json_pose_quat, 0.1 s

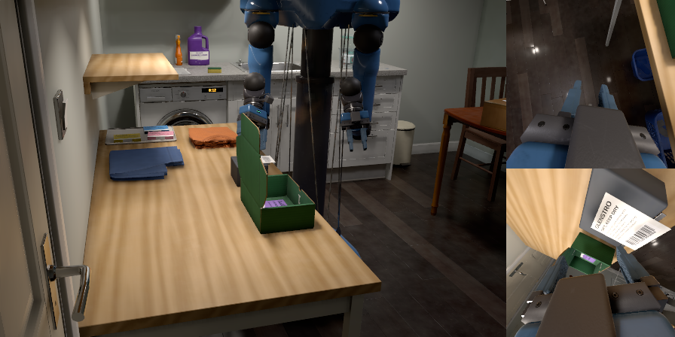R 555 -147 151, 58 9 -81, -71 54 -45, 94. L 454 209 133, 54 19 -82, 14 -98 -14, 35. Base. Camera 2074 180 626, -92 -19 -34, -21 98 1
{"right": {"position": [0.555, -0.147, 0.151], "rotation": [0.287, -0.468, 0.829, -0.107], "gripper": 0.094}, "left": {"position": [0.454, 0.209, 0.133], "rotation": [0.088, -0.953, -0.044, -0.286], "gripper": 0.035}, "base": [0.000, 0.000, 0.000]}

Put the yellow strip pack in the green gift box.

{"right": {"position": [0.518, -0.201, 0.151], "rotation": [0.260, -0.530, 0.793, -0.153]}}
